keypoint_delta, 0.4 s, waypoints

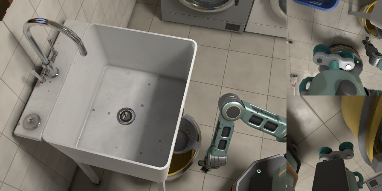R 182 1745 437, -13 99 11, -81 -17 56, 40. L -3 1225 131, 0 100 0, 26 0 96, 40. Camera 1989, -7 89 44, 100 8 0

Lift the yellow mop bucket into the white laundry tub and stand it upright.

R486526512498500499499500500 L500499500
